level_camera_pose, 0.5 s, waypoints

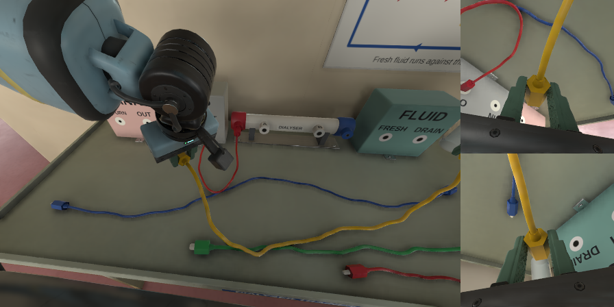R 573 293 289, 28 92 27, -70 0 71, 28. L -103 269 255, -24 92 30, -81 -2 -59, 28. Base. Head 6 45. Camera 440, 0 71 70, 100 0 0
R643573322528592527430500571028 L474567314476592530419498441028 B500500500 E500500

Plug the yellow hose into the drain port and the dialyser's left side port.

R647585334512592537405501531000 L515581338495592538401500488000
